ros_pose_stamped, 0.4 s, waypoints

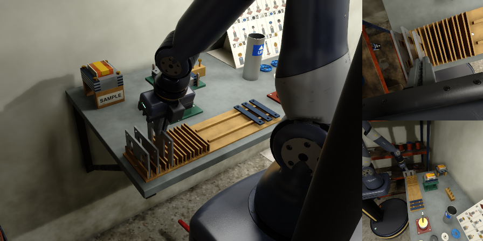R 379 94 111, 32 0 -95, -1 -100 0, 5. Base. Camera -153 405 566, 67 -47 -58, -56 -83 1
pose: {position: {x: 0.3794, y: 0.0940, z: 0.1111}, orientation: {x: -0.987, y: 0.004, z: -0.163, w: 0.000}}
gripper: {position: 0.0046}
base: {forward: 0.0000, left: 0.0000, turn_left: 0.000}

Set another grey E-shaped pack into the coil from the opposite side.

pose: {position: {x: 0.3917, y: -0.0415, z: 0.1645}, orientation: {x: -0.978, y: 0.022, z: -0.162, w: 0.129}}
gripper: {position: 0.0000}
base: {forward: 0.0000, left: 0.0001, turn_left: 0.000}
